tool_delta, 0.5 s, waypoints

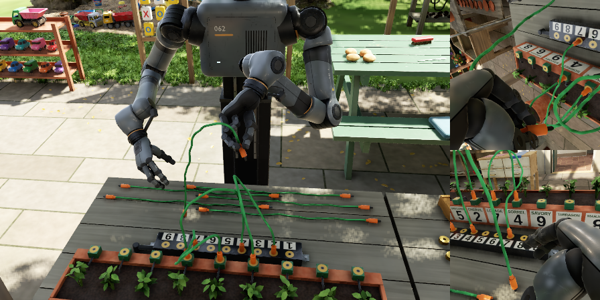R -213 737 978, 67 74 -9, -13 0 -99, 96, tips 17 -12 122, 29 105 124, 6 103 125, -13 40 67. L 19 513 780, 5 47 -88, 90 -40 -16, 3, tips 16 -34 123, 24 -58 125, 6 -51 125, -14 -43 56. Base. Camera 879, -2 56 83, 100 4 0

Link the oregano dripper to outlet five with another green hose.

R502500503502488478490t500509502i499491501m500492499r500500500 L500500500500500500497t502481493i499511496m500509495r500500500 B500500500
